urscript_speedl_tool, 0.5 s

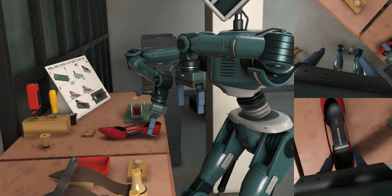R -12 471 1338, -31 95 0, 1 0 100, 53. L 128 313 1100, 1 100 0, -43 0 90, 110. Base. Camera 503, -1 25 97, 100 5 0

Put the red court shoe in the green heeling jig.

speedl(in_tool([0.070, 0.041, -0.074, -0.07, -0.05, 0.29]), a=5) # right
rq_move(154) # right
speedl(in_tool([0.000, 0.000, 0.000, 0.00, 0.00, 0.00]), a=5) # left
rq_move(0) # left
set_base([0.000, 0.000, 0.000])
